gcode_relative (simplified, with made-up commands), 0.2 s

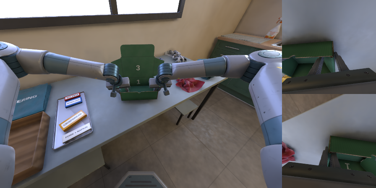R 661 -110 39, 48 2 -88, -6 100 -1, 9. L 642 123 47, 48 -6 -87, -7 99 -11, 46. Base. Head 0 43. Camera 136 0 499, 73 0 -68, 0 -100 0

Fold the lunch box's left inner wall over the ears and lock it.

T1 G91 G1 X0.0 Y-0.3 Z-0.1 A0.0 B0.0 C0.0 S0.0
T2 G91 G1 X-0.4 Y5.0 Z-3.0 A2.1 B0.0 C0.1 S36.2
